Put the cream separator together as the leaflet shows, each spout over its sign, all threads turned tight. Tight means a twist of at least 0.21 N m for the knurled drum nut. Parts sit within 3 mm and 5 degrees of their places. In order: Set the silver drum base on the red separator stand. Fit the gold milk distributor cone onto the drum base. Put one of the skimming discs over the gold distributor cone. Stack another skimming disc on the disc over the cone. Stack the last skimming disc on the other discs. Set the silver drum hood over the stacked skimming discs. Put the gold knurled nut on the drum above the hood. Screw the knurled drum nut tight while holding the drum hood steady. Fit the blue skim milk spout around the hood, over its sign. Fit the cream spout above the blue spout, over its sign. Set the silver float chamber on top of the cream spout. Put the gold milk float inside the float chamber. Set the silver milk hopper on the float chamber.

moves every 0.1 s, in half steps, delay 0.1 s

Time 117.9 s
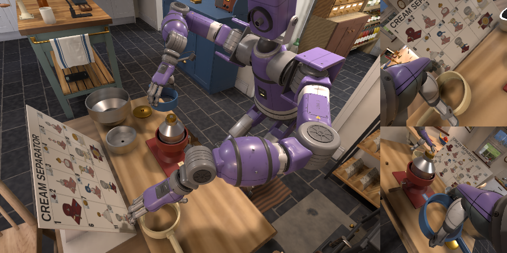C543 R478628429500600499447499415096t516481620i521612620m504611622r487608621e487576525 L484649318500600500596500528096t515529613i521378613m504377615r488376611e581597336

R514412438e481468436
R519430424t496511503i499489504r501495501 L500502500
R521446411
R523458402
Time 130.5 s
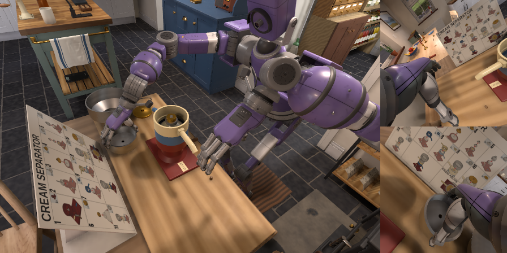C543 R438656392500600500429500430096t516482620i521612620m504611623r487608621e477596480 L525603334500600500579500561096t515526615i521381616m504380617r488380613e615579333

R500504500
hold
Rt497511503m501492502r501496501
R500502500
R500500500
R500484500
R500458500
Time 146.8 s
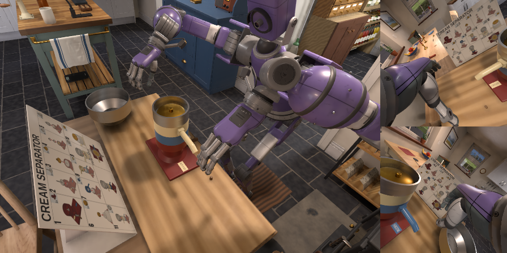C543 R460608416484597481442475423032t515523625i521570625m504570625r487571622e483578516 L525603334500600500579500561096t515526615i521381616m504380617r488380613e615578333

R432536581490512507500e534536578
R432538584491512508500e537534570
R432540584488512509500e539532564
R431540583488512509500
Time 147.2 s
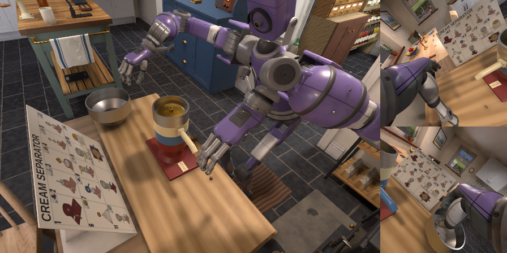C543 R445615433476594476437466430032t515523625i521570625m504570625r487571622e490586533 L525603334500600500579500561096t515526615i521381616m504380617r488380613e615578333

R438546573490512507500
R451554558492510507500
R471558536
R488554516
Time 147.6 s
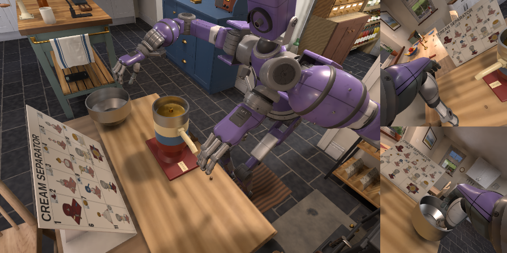C543 R433625447470591471434458437032t515523625i521570625m504570625r487571622e497592543 L525603334500600500579500561096t515526615i521381616m504380617r488380613e615578333

R496534505
hold
hold
hold
R500516497
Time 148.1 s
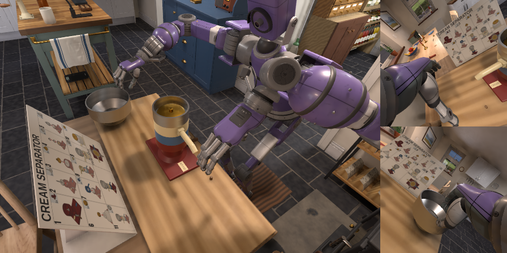C543 R432631448469591471434458437032t515523625i521570625m504570625r487571622e498593544 L525603334500600500579500561096t515526615i521381616m504380617r488380613e615578333

R500536497
R500550500
R502550501
R502548501
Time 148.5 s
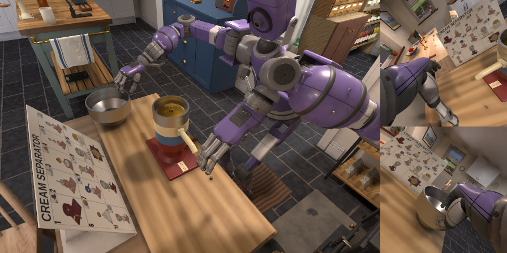C543 R432638448469591471434458437032t515523625i521570625m504570625r487571622e497594543 L525603334500600500579500561096t515526615i521381616m504380617r488380613e615578333

R501544498
R500536500
R500524500t500504500i500497500m500497500r500497500
R500514500t500507500i500495500m500495500r500495500
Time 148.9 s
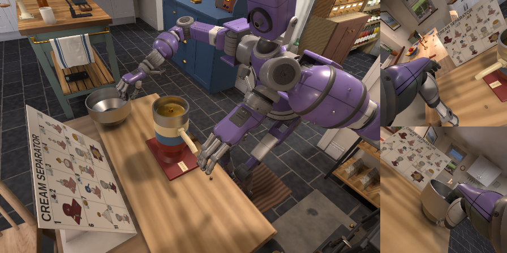C543 R432646448470591471434458437032t515523625i521570625m504570625r487571622e496597542 L525603334500600500579500561096t515526615i521381616m504380617r488380613e615578333

Ri500495500r500495500
Rt500505500i500495500m500495500r500494500
R499500502t500504500i500495500m500495500r500494500
Rt500504500i500495500m500495500r500494500
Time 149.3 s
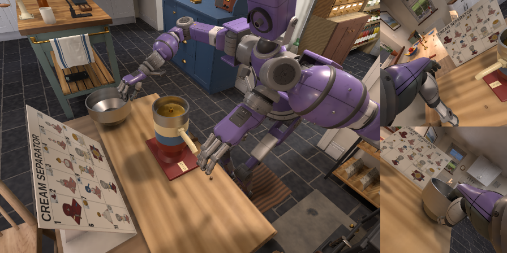C543 R433648448469591471434458437019t515530625i521564625m504564625r487564622e496597542 L525603334500600500579500561096t515526615i521381616m504380617r488380613e615578333

Rt500505500i500495500m500495500r500494500
Rt500505500i500495500m500495500r500494500
Rt500505500i500495500m500495500r500499499
Rt500505500i500494500m500495500
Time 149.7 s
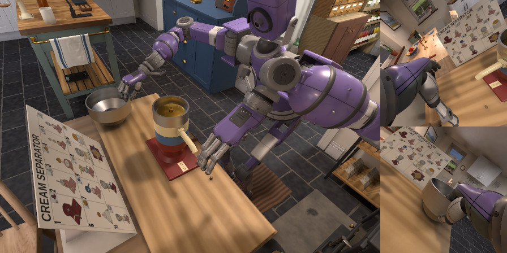C543 R432648448469591471434458437007t515536625i521558626m504558625r487559622e496597542 L525603334500600500579500561096t515526615i521381616m504380617r488380613e615578333

Ri500499500m500495500
R500500500t500500499m500495500
Rt500508497i500495498m500499499
Rt501514495i499491497m500498498r501499500
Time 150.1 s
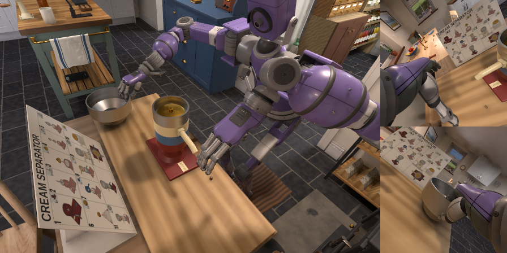C543 R432648448470591471434458437003t515537625i521557626m504553626r487560621e496597542 L525603334500600500579500561096t515526615i521381616m504380617r488380613e615578333

Rt502519493i499488496m500497497
Ri499491497
R500496500i500492497m500496498r500498499
R500488500
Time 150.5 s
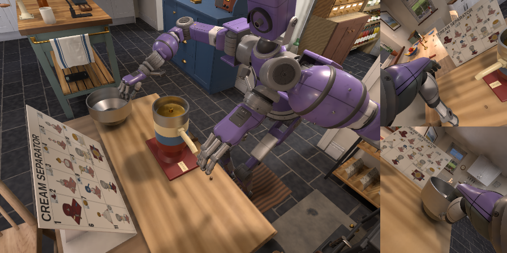C543 R432648448470591472434459437000t515539624i521553625m504554625r488560621e496597542 L525603334500600500579500561096t515526615i521381616m504380617r488380613e615578333

R500466500
R501438498
R505414496
R509402494
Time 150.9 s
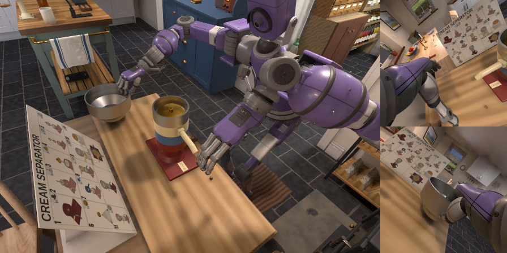C543 R433640448470591472434459437000t515538624i522553625m504553625r488560621e497596543 L525603334500600500579500561096t515526615i521381616m504380617r488380613e615578333

R514398491499498502500
R518400486499496502500e502476501 Le500502500
R526406482499494502500e498478496
R532406477497494500500e498478493
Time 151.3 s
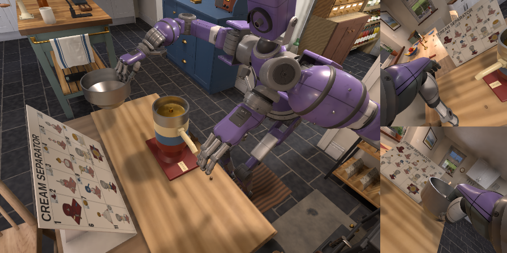C543 R436620445470591471435459436000t515538624i522553625m504553625r488559621e497592543 L525603334500600500579500561096t515526615i521381616m504380617r488380613e615578333

R540412473497494500500e493478490
R546416469499492502500
R552426464499490502500
R557430460499490502500
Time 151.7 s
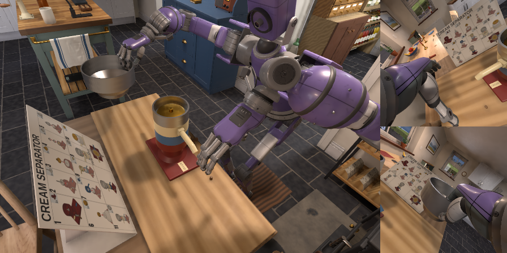C543 R444602439472591469439459433000t515538624i522553625m504553625r488559621e496587541 L525603334500600500579500561096t515526615i521381616m504380617r488380613e615578333

R562436457499490502500
R568442453499488502500
R572450451497488500500
R572456451497488500500e485468466
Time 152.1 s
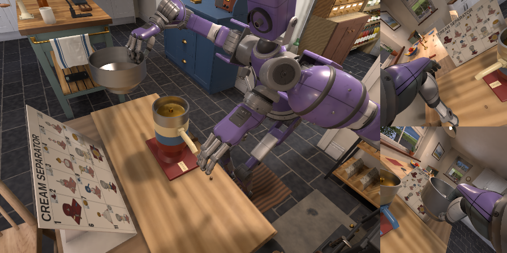C543 R458590430474591467444458428000t515538624i522553625m504553625r488559621e492582535 L525603334500600500579500561096t515526615i521381616m504380617r488380613e615578333

R574460451499486502500t504517494i499494498e488462466
R577462447499486502500
R577462447497486500500e481472448
R574464448497486500500
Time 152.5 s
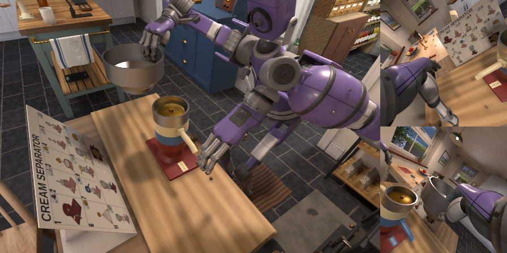C543 R474582419477591465451458423000t515538624i521553625m504553625r488559621e489574528 L525603334500600500579500561096t515526615i521381616m504380617r488380613e615578333

R574464448497486500500
R576464449499488502500
R573468452499488502500e486476435
R565480456497488500500
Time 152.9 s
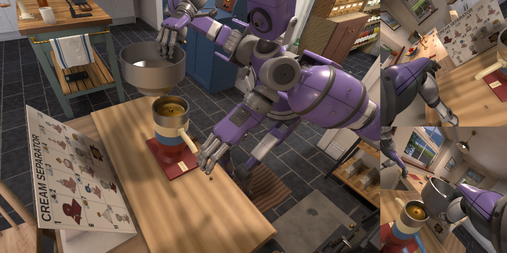C543 R489575409480591463458458419000t515539624i521554625m504553625r488559621e486568516 L525603334500600500579500561096t515526615i521381616m504380617r488380613e615578333

R549506464497490500500
R531528478497494500500
R514538491
R506534499
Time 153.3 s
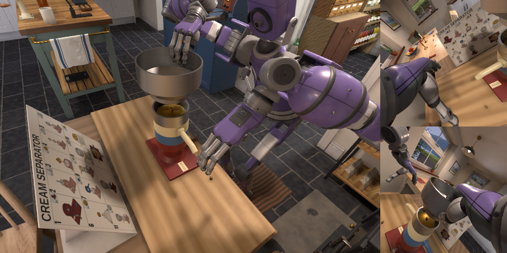C543 R498577402483591462463458417000t515539624i521553625m504553625r488559621e483566506 L525603334500600500579500561096t515526615i521381616m504380617r488380613e615578333

R502520501
hold
R500498500
hold
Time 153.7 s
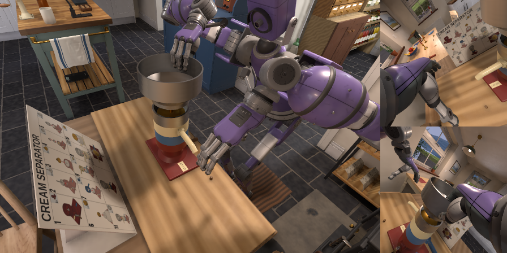C543 R499581402483591461463458417000t515539624i521554625m504553625r488559621e483568506 L525603334500600500579500561096t515526615i521381616m504380617r488380613e615578333

R498498499500500500500
R498502496510500497500
R496506495518500493500
R496506495515500494500
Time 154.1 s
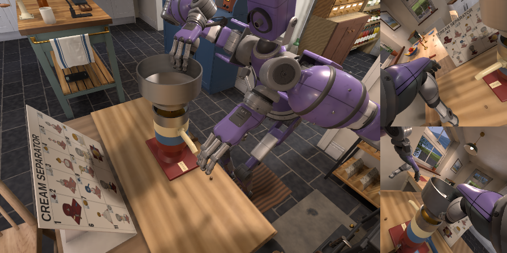C543 R498582402485593466462463415000t515539624i521554625m504553625r488559621e483568505 L525603334500600500579500561096t515526615i521381616m504380617r488380613e615578333

R500502497507500498500
R500498500
hold
hold
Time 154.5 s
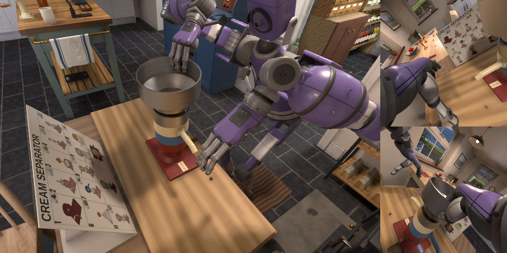C543 R498583402487595471461468413000t515539624i521554625m504553625r488559621e483566502 L525603334500600500579500561096t515526615i521381616m504380617r488380613e615578333

R500506500
R501512498
R501510496
R498504493497500500500
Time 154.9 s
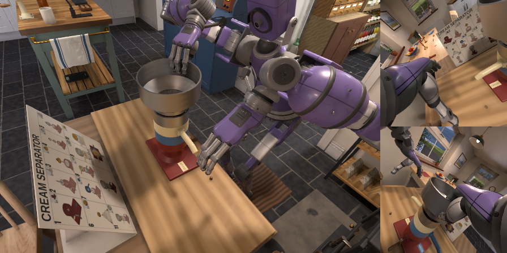C543 R498584401487595471461468413000t515539624i521554625m504553625r488559621e482567502 L525603334500600500579500561096t515526615i521381616m504380617r488380613e615578333

R498506499494500501500
R502512504492500504500e501506516
R504516508489500504500
R506516509488500506500
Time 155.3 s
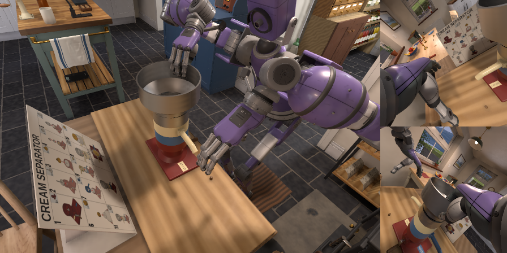C543 R498586401486594468462465414000t515539624i521554625m504553625r488559621e482568503 L525603334500600500579500561096t515526615i521381616m504380617r488380613e615578333

R502512507
hold
hold
hold
